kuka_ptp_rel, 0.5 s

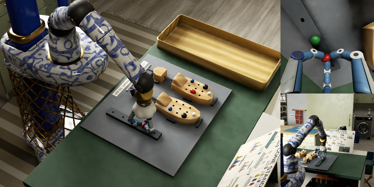R joints 32 44 24 93 -20 47 -31, 553 -117 36, 1 4 -100, 85 52 3, 16, tips 0 -16 133, 14 8 133, -14 8 133. Torso joints 535. Base. Camera 1097 -1032 1357, -36 58 -73, 84 54 1

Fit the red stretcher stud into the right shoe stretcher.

PTP_REL {A1 -1.65, A2 -8.03, A3 -1.05, A4 4.53, A5 3.68, A6 -3.53, A7 10.43}
GRIP(1.7)
